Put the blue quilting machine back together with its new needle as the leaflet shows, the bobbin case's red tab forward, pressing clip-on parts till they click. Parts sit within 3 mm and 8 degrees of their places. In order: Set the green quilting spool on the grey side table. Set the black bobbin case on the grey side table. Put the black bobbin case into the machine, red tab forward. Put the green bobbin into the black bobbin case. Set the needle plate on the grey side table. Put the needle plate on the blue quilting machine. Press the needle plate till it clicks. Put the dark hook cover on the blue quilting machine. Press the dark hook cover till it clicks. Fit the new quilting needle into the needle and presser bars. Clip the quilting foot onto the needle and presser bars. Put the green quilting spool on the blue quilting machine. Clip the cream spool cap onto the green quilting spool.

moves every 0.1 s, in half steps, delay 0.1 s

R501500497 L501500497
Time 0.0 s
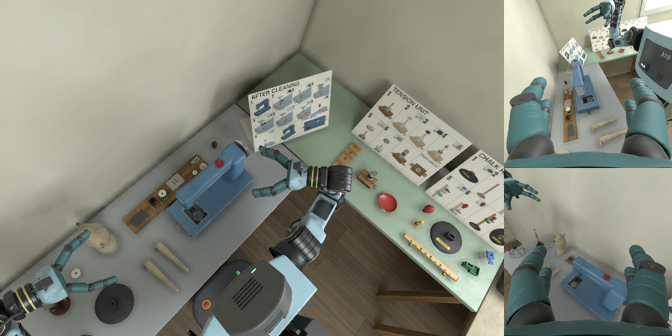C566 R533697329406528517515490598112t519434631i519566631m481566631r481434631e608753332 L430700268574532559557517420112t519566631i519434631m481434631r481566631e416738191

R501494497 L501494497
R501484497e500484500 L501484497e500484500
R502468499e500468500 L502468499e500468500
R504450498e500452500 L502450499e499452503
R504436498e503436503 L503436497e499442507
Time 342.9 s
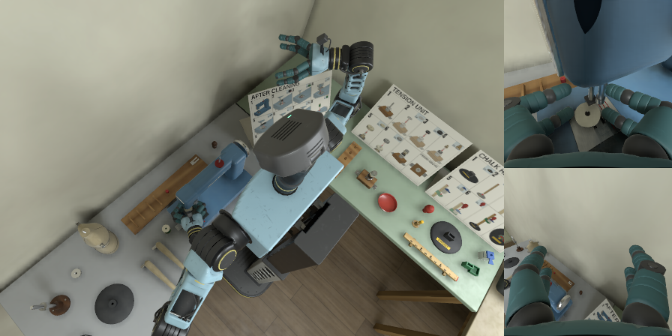C566 R546666406405528513510490599112t519434631i519566631m481566631r481434631e620722412 L471803334468534588594500534039t519528612i519473612m481473612r481527612e475737227

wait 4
L502498495
L504496490
L507494484
L508492482
L509490479502500499500
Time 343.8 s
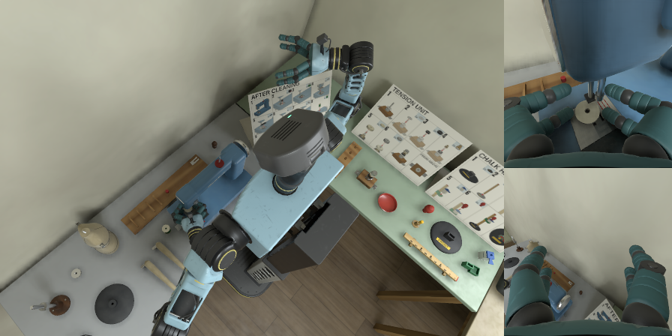C566 R546666406405528513510490599112t519434631i519566631m481566631r481434631e620722412 L472802332468535588594500534039t519528612i519473612m481473612r481527612e474735226

L512488476
L516486470
L518482465
L514486471
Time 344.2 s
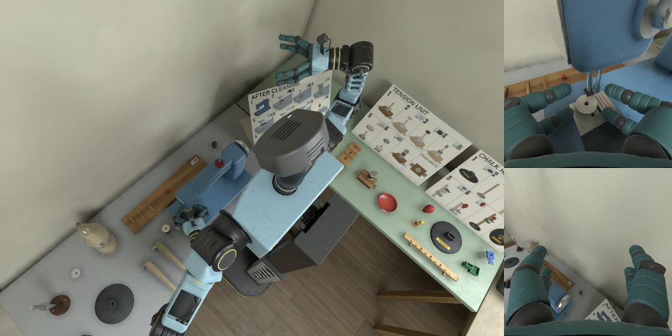C566 R546666406405528513510490599112t519434631i519566631m481566631r481434631e620722412 L473800329469534589594500534039t519528612i519473612m481473612r481527612e474733224

hold
hold
hold
hold
L508498493501496502500t500491497i500509497m500510497r500491497
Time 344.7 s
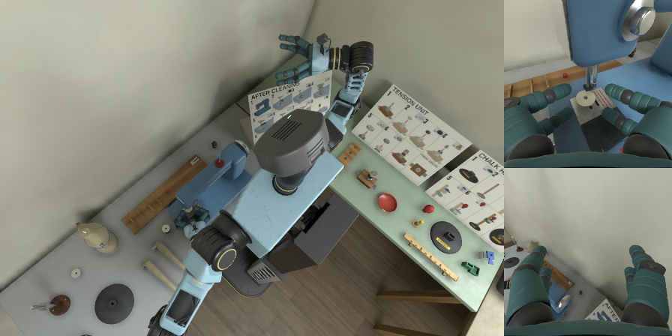C566 R546666406405528513510490599112t519434631i519566631m481566631r481434631e620722412 L475799326469534589594499534039t519528612i519473612m481473612r481527612e473730223

L515494483503490501500
L525490472503482501500t500491498m500509498
L533490465503474501500t500497498i500504497m500504497r500496497
L540488460505470502500t500493496i500511494m500510494r500490494
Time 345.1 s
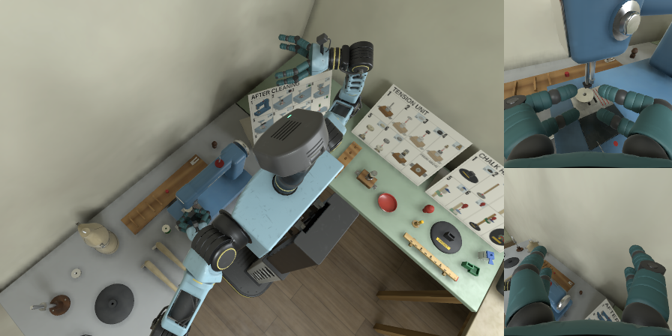C566 R546666406405528513510490599112t519434631i519566631m481566631r481434631e620722412 L478798322462533586591500541021t519518609i519481609m481482609r481519609e476730221

L543490457506468504500t500497498i500504498m500504498r500496498
L545496456509468507500t500495497i500508496m500508496r500492496
L547502455512468508500t500503502i500497503m500496503r500503503
L545510458515468509500i500496503
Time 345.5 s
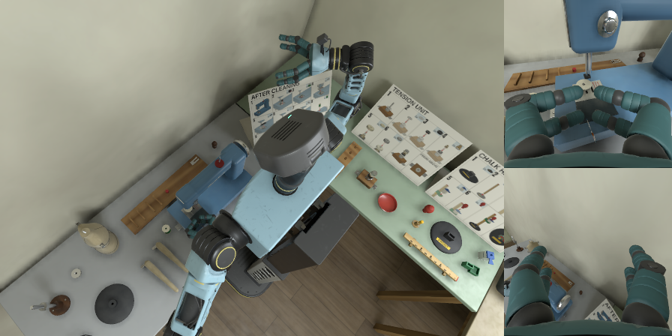C566 R546666406405528513510490599112t519434631i519566631m481566631r481434631e620722412 L484797315446528580583500556010t519514606i519488606m481489605r481512606e485733219

L542516461515470511500t500503503
L534522471513474510500
L522526480511480511500
L511526491507484508500
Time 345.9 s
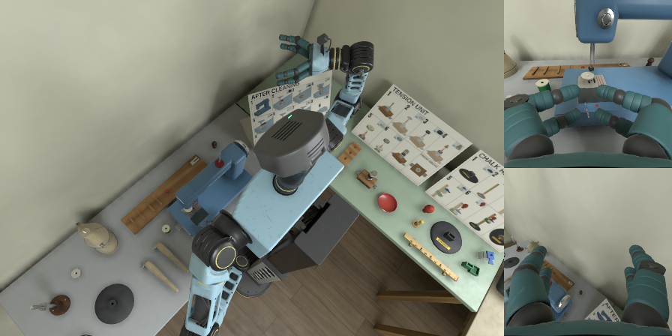C566 R546666405405528513510490599112t519434631i519566631m481566631r481434631e620722412 L490799310434519572574500568018t519517609i519483609m481483609r481516609e496739221

L505526496507488506500
L499522498506492504500
L499518498504494505500
hold
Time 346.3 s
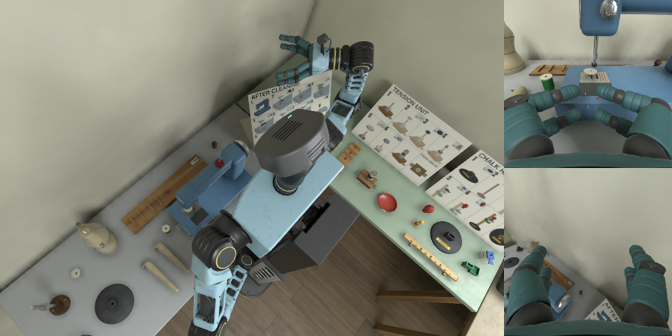C566 R546666406405528513510490599112t519434631i519566631m481566631r481434631e620722412 L490803309429514569570500571018t519517609i519483609m481483609r481516609e499742224

hold
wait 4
L497502499
hold
hold
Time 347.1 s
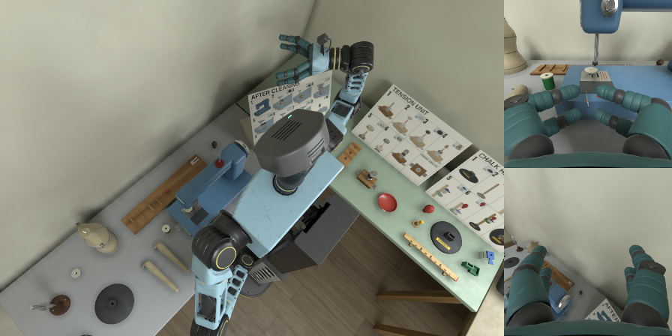C566 R546666406405528513510490599112t519434631i519566631m481566631r481434631e620722412 L490803309428513569569500572018t519517609i519483609m481483609r481516609e501743225

hold
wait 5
L493500505
L490498508501500497500
L486498512
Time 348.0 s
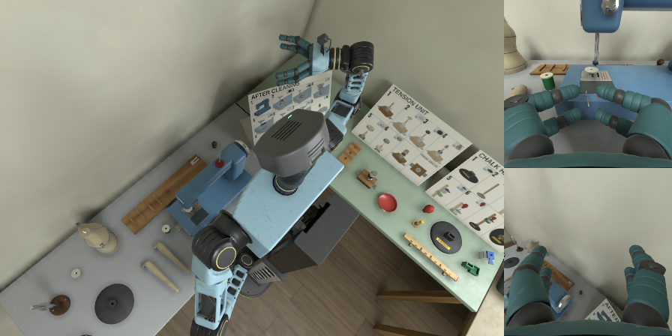C566 R546666405405528513510490599112t519434631i519566631m481566631r481434631e620722412 L489804310428513569569500572018t519517609i519483609m481483609r481516609e500744225

L486498514
L487500512
L492500507
L493500505
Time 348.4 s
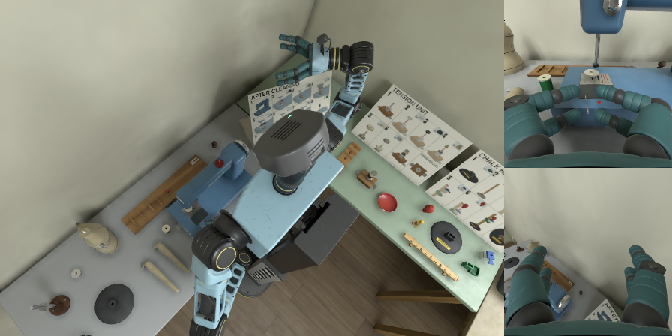C566 R546666406405528513510490599112t519434631i519566631m481566631r481434631e620722412 L488803312429514569569499572018t519517609i519483609m481483609r481516609e500744225

hold
L496500502
hold
hold
hold
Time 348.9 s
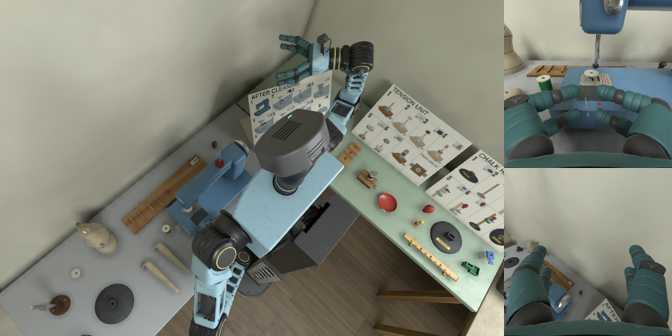C566 R546666405405528513510490599112t519434631i519566631m481566631r481434631e620722412 L487803312429514569569499572018t519517609i519483609m481483609r481517609e500744226

hold
hold
Lr500501501
hold
hold
hold
L498502501
hold
hold
Lr500502501
hold
hold
hold
hold
hold
Lm500499501
hold
hold
L496500502
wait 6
Lm500499502
hold
L498500501
hold
hold
Lm500498501r500501501
hold
hold
Lr500500501
hold
L497500499
L502500495498498501500
L507498491
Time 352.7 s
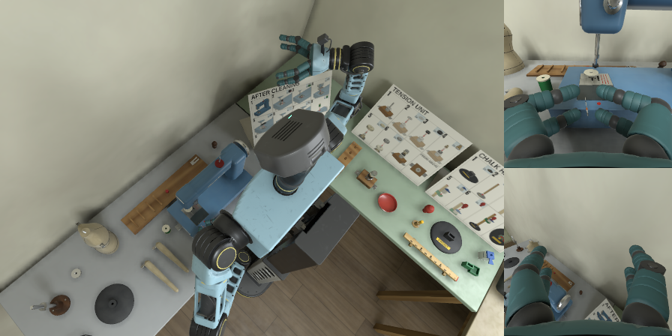C566 R546666405405528513510490599112t519434631i519566631m481566631r481434631e620722412 L487804312429514569569499572018t519517609i519483609m481483609r481517609e500744226

L509488490
L509476490m500501499r500500499e491488489
L508466493
L504466494
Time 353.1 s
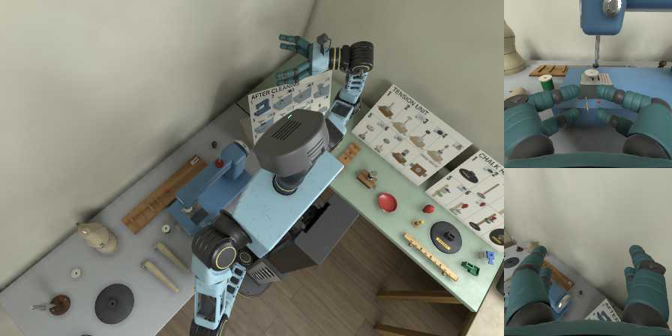C566 R546666406405528513510490599112t519434631i519566631m481566631r481434631e620722412 L489801311428514568569500573018t519517609i519483609m481482610r481518610e499742224

L503476497
hold
hold
hold
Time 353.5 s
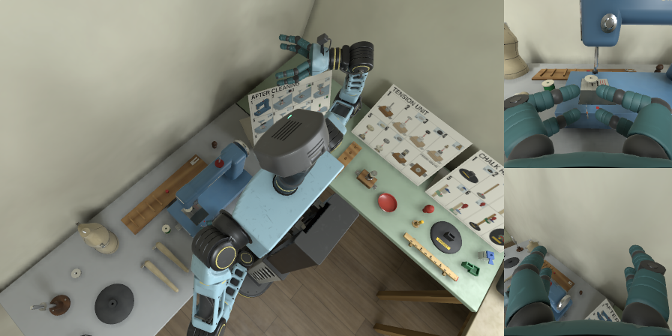C566 R546666406405528513510490599112t519434631i519566631m481566631r481434631e620722412 L489798311428514568569500573018t519517609i519483609m481483609r481518609e499741223

hold
Lt500501501i500500501m500500501r500500501
Lt500507509i500494509m500494509r500506509
Lt500521519i500478520m500478520r500522520
Lt500537520i500461521m500461521r500539521
Lt500541513i500458514m500459514r500541514
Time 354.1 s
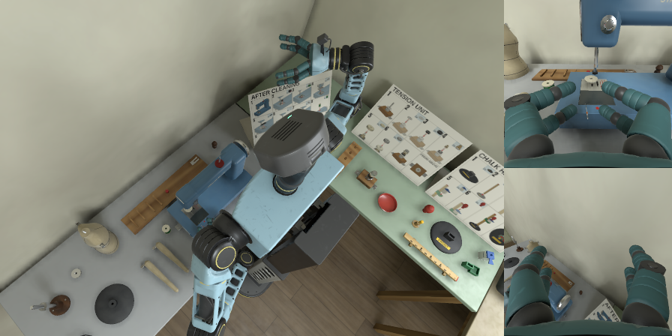C566 R546666406405528513510490599112t519434631i519566631m481566631r481434631e620722412 L489798311428514568569500573042t519530623i519472622m481472622r481529622e499741223

Li500472505m500472505r500528505
Li500483500m500483500r500516500
Lt500504499r500507499
hold
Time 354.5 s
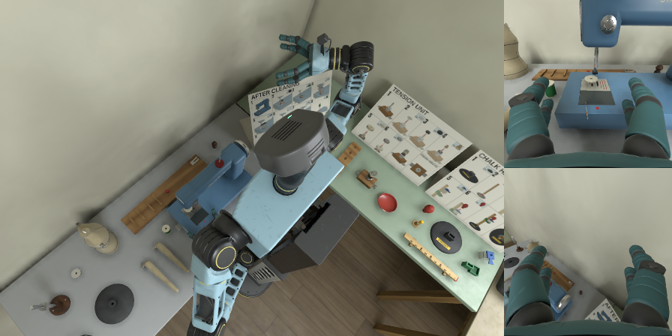C566 R546666406405528513510490599112t519434631i519566631m481566631r481434631e620722412 L489798311428514568569500573112t519565632i519435631m481435631r481565631e499741223

L499500498t500493500i500507500m500507500r500493500
L504500494t500488500i500512500m500512500r500488500
L509500490501502502500t500489500
L514500486t500490499i500510499m500510499r500490499
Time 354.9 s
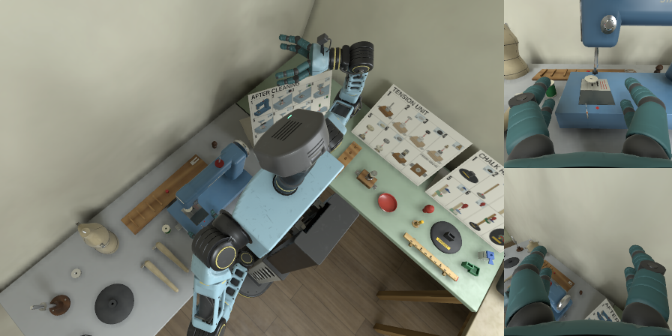C566 R546666406405528513510490599112t519434631i519566631m481566631r481434631e620722412 L490798310428514568569500573095t519555632i519444632m481444632r481556632e499741223

L516498485t500490499i500510499m500510499r500490499
L515500483t500489500i500511500m500511500r500489500
L514500486t500488500i500512500m500512500r500488500
L511500489t500488500i500512500m500512500r500488500
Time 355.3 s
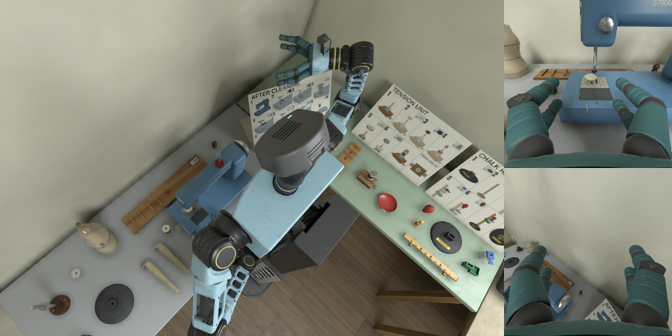C566 R546666405405528513510490599112t519434631i519566631m481566631r481434631e620722412 L492798308428513569569500572075t519545631i519454631m481454631r481546631e499740222

Lt500488500i500512500m500512500r500488500
L501500497t500488500i500512500m500512500r500488500
Lt500488500i500512500m500512500r500488500
Lt500488500i500512500m500512500r500488500
